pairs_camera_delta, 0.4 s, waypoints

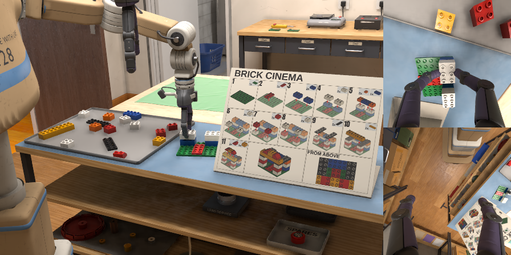R -109 -134 885, 5 93 35, -6 -35 93, 126, tips 0 -74 146, 0 74 147. L -13 13 1497, 5 93 37, 17 -38 91, 24, tips 0 21 145, 0 -20 146. Base. Camera 594, -5 -93 -36

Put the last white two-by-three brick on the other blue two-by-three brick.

R: position x=-1 y=+0 z=-1 | L: position x=-1 y=+12 z=+5 grip=-15 thumb thumb_x=+0 thumb_y=-30 thumb_z=-14 index index_x=+0 index_y=+41 index_z=-24 | base forward=+0 left=+0 turn_left=+0.0
